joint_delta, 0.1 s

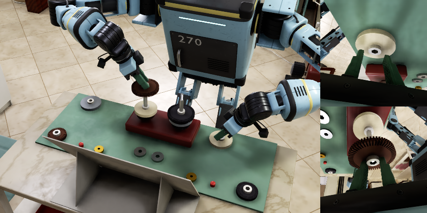R joints 118 46 -87 111 -59 77 -53, 406 -115 1066, -23 44 -87, -89 -45 1, 25. L joints 98 57 -92 118 -78 62 -56, 386 162 907, -16 -48 -86, 94 -33 1, 40. Torso joints 449. Camera 1331 299 1819, -71 -28 -65, -36 93 0

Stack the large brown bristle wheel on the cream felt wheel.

R472503488507472478492476 L495499498495496496495500
